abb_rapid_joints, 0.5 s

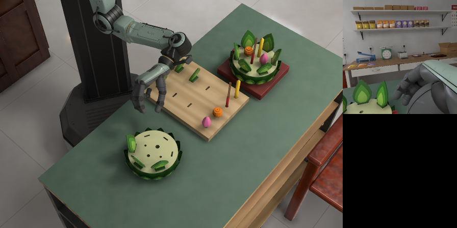R joints -40 4 101 -71 -97 122, 566 100 119, 71 -22 -67, 1 -95 32, 36, tips 20 28 148, 31 84 150, 8 83 149, -14 48 80. Torso joints 680. Base. Camera 1549 -83 1480, -56 15 -81, 27 96 -1
MoveAbsJ [-40.3,3.8,100.9,-71.1,-97.4,122.3], vmax, fine, tool0;
g_MoveTo 36.4;
Set_thumb [19.7,28.0,148.3];
Set_index [31.1,83.7,150.0];
Set_middle [8.2,83.4,149.4];
Set_ring [-13.5,48.1,79.6];
Set_torso [680.1];
Set_base [0.0,0.0,0.0];

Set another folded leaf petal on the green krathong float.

MoveAbsJ [-47.3,1.6,101.8,-75.9,-95.7,104.5], vmax, fine, tool0;
g_MoveTo 36.8;
Set_thumb [19.9,28.1,148.3];
Set_index [31.1,84.0,149.2];
Set_middle [8.2,83.5,149.3];
Set_ring [-13.6,48.1,79.7];
